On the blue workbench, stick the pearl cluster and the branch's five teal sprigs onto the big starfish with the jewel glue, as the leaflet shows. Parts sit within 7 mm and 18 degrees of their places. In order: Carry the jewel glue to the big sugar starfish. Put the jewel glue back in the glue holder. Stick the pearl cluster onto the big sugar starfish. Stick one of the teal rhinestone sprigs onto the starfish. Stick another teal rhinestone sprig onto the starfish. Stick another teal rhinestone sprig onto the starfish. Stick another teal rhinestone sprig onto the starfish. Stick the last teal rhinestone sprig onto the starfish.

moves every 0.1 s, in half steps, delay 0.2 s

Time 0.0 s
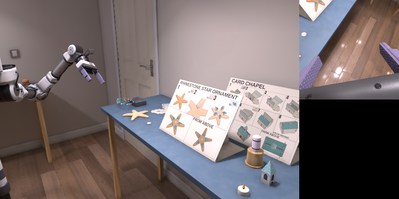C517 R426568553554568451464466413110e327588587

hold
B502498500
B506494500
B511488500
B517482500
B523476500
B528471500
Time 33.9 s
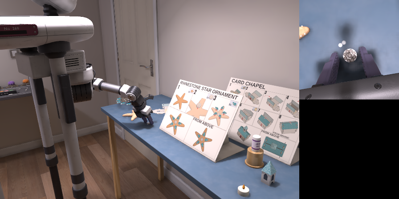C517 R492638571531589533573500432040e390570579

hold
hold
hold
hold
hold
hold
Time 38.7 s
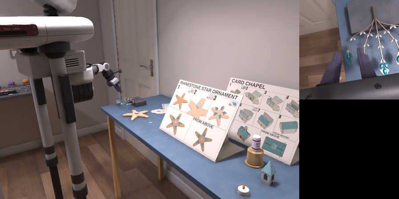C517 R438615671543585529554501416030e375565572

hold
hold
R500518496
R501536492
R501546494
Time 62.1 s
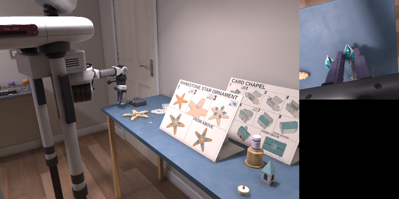C517 R438628647485599491446500584019e393567580

R497466486510518499500
R504478482520536498500
R508484477528550497500
R511484473530558499500
R515486468528564501500
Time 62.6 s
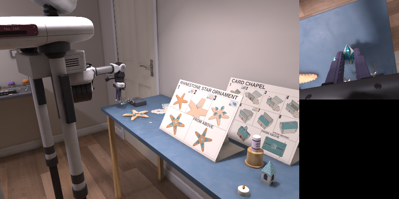C517 R437621644486599504462491592019e382562576

R519488468527566506500
R523492468523566508500
R527494469519568510500
R529498469515568513500
R531500469513568513500
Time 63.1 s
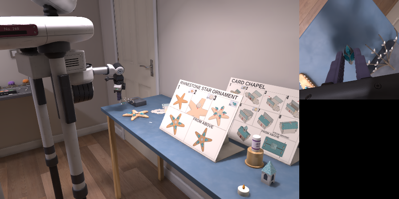C517 R442618636493594534519468593019e369559568

R535500469511568515500
R539500470510568517500
R543504470508568517500
R544506472506568520500
R546506474506568520500
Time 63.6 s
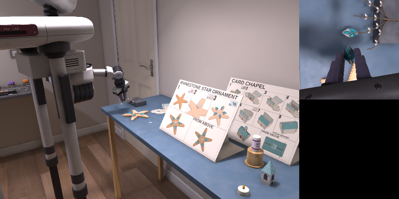C517 R451618628506589545573466559019e366556566

R548506473504568520500
R548508473502568522500
R546510476500568522500
R546512478498568522500
R544514478498566522500
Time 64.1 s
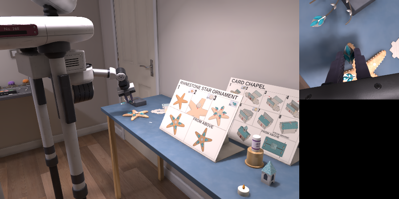C517 R463620621516590540598482502019e371552569

R544516480494566523500
R542520480492566523500
R539522482488564521500
R535524485488558519500
R527522489487546515500
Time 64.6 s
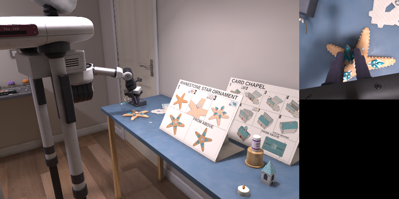C517 R475624616518595525584499445019e382551575

R519516490489534511500
R510508495494518505500
hold
hold
R500500500500500500500
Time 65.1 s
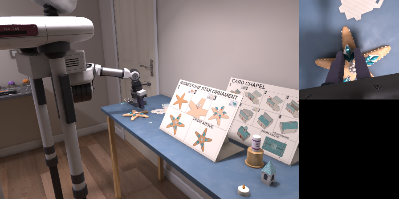C517 R480629614514598511562500422019e389553578

R500502500
R500512500
R502524500
R502528500
R500524500
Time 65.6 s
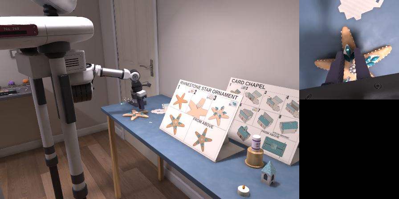C517 R480631614514598511562500422019e389554578

R498516502
R500510502500502500511
R500504500
R500504500500500500500
hold
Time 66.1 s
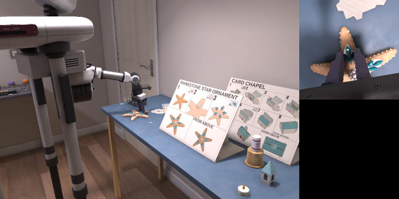C517 R480634614514598511562500421019e390556579

hold
hold
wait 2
R496476502504500500500
R489454511510500497500
R463444538529498493500
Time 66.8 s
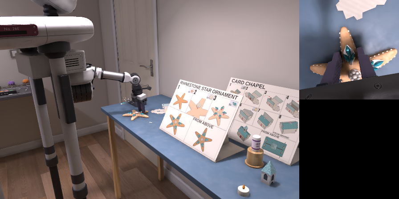C517 R480634614514598512562501421030e389556579

R436450562547496491500
R415456580548500493500
R408464585532506495500
R407476581505512489500
R416486570484518481500
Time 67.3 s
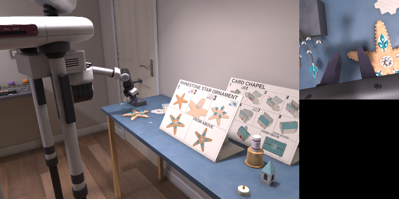C517 R463621630519589542562522425030e373548569

R435496552476518478500
R455504536478514480500
R478506518487508487500
hold
hold
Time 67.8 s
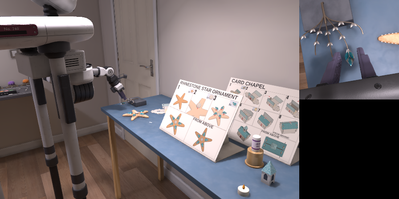C517 R448620642538589524554500416030e363557564

hold
R498520500
R496538498
R498540498
R500528500
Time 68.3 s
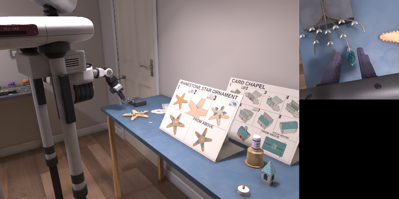C517 R448624642538589524554500416030e363559564

R500514500
hold
hold
R500500500500500500470
hold
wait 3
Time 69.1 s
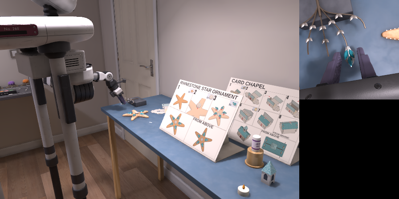C517 R447628642538589524554500416030e363561564

hold
hold
hold
R496500496
R491496495
R487478493
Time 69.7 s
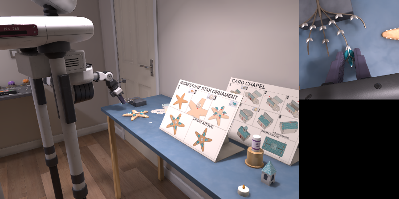C517 R447628641538589524554500416019e363561564

R493462491502502502500
R512466483513512511500
R533480471524524522500
R550490459531538531500
R558494452533548535500
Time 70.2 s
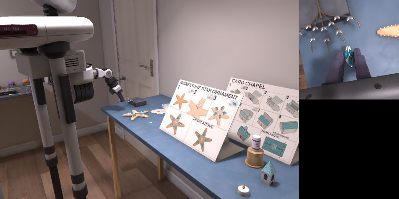C517 R449621637533590529546512412019e362554563

R561498446529554533500
R561500444523560530500
R557504444516564525500
R551506449508566521500
R542508456500568518500
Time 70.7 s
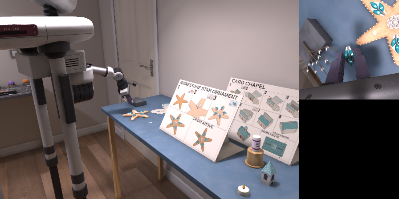C517 R464621624525590537491540409019e370544567

R531512463491568515500
R519514472481566514500e516528517
R510514481473566513500e522542522
R501516490467562511500e533550527
R494518497461558508500
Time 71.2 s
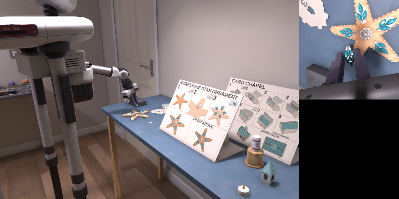C517 R472624615528595509435526428019e376548572

R490516501458554506500
R488514503458548506500
R488512505464536503500
R490508505474526502500
R492504503486514501500
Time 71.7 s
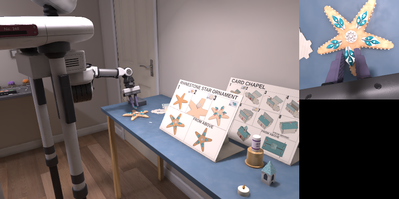C517 R469627615519591464409503459019e390560579

R498502500
hold
hold
R500512502
R500524502500502502500
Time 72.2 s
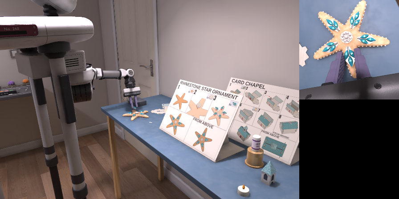C517 R469628615516589457406500465019e394562580

R500528502
R500522500
R500516500
R500510500502500500511
hold
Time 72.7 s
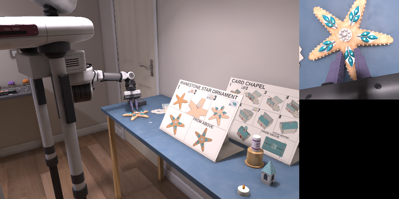C517 R469633616515589457406499466019e395565581

hold
hold
hold
hold
hold
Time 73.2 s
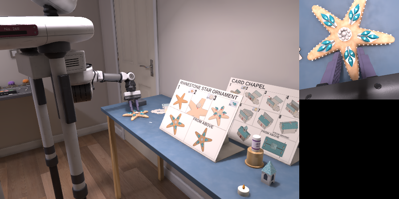C517 R469634616515589458406500466030e395565581

hold
R500480500
R504462496506498497500
R511460485526494494500
R517470472547492491500
R523470464559490488500
R528464461561490486539
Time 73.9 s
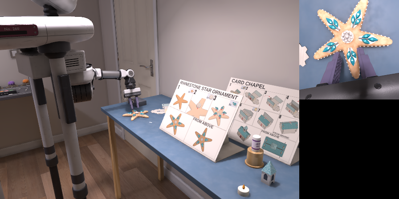C517 R471627613519595475407509463030e386558578

R532456459561488484500
R530448459553488485500
R504434474512496495500
R475426492469506507500
R460434506447512513500
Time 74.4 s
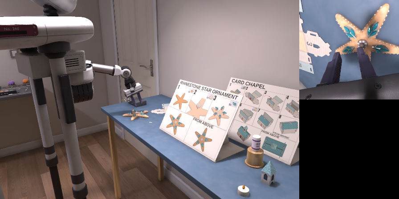C517 R477617604528594521413534465037e375541569

R460448506445514515500
R468466503453512514500
R476480502465508511500
R488490501480504506500
hold
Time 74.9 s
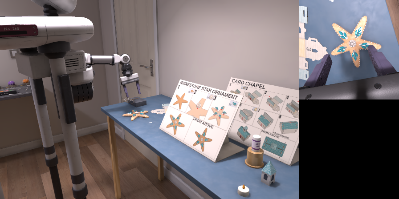C517 R467602604517596478407508464069e380541572

hold
hold
hold
hold
hold
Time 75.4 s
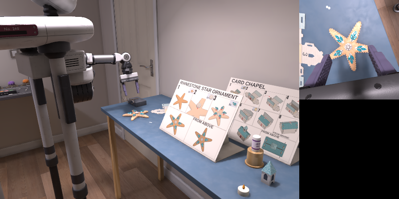C517 R467602604516595475407507465069e381542573

hold
hold
hold
hold
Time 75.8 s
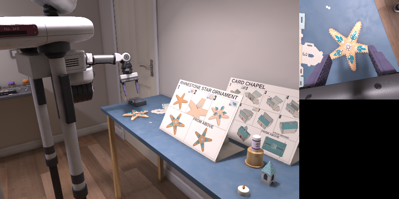C517 R467602604516595475407507465069e381542573

hold
hold
hold
hold
hold
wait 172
done
